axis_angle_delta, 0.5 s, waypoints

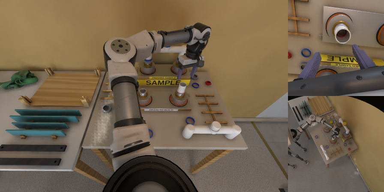R 798 -157 987, -1 1 -100, -44 90 1, 74. Base. Camera 248 9 1420, 66 8 -75, 11 -99 0

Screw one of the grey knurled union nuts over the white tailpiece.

position: 0.0 0.0 0.0; rotation: -0.12 -0.45 -0.89 0.1
base: 2.3 -1.9 0.0
